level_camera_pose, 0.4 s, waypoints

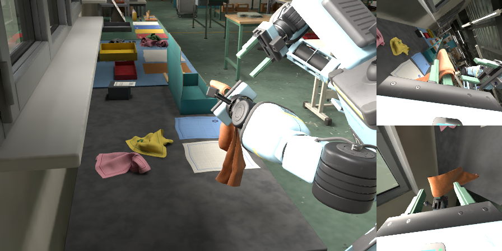R 181 279 1115, -70 64 -32, 58 77 26, 70. L 99 343 1034, -26 3 96, 68 -71 21, 5. Base. Camera 710, 1 40 92, 100 -2 0
R545570529430564468558577526070 L525586509474503596568429521005 B500500500

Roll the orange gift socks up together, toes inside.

L525586509474503596529405511007
